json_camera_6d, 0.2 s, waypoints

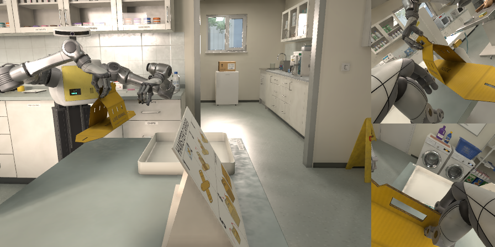R -363 -131 1311, 7 94 33, 97 2 -26, 0, tips 16 32 132, 23 46 133, 6 47 133, -11 51 131. L -219 -115 1562, -16 98 -7, 47 14 87, 40, tips 14 -22 134, 25 -78 135, 6 -79 136, -11 -79 131. Base. Camera 1236, -2 -97 -22
{"right": {"position": [-0.363, -0.131, 1.311], "rotation": [0.248, -0.334, 0.909, 0.966, 0.019, -0.256], "gripper": 0.000, "thumb": [0.016, 0.032, 0.132], "index": [0.023, 0.046, 0.133], "middle": [0.006, 0.047, 0.133], "ring": [-0.011, 0.051, 0.131]}, "left": {"position": [-0.219, -0.115, 1.562], "rotation": [-0.869, -0.107, 0.483, 0.468, 0.137, 0.873], "gripper": 0.040, "thumb": [0.014, -0.022, 0.134], "index": [0.025, -0.078, 0.135], "middle": [0.006, -0.079, 0.136], "ring": [-0.011, -0.079, 0.131]}, "base": [0.000, 0.000, 0.000]}

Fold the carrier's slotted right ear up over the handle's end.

{"right": {"position": [-0.370, -0.129, 1.308], "rotation": [0.399, -0.340, 0.852, 0.913, 0.059, -0.404], "gripper": 0.000, "thumb": [0.014, 0.064, 0.119], "index": [0.019, 0.030, 0.123], "middle": [0.004, 0.036, 0.125], "ring": [-0.011, 0.051, 0.131]}, "left": {"position": [-0.180, -0.116, 1.556], "rotation": [-0.856, -0.107, 0.505, 0.483, 0.183, 0.856], "gripper": 0.040, "thumb": [0.014, -0.023, 0.134], "index": [0.024, -0.078, 0.135], "middle": [0.006, -0.079, 0.136], "ring": [-0.011, -0.079, 0.131]}, "base": [0.000, 0.000, 0.000]}
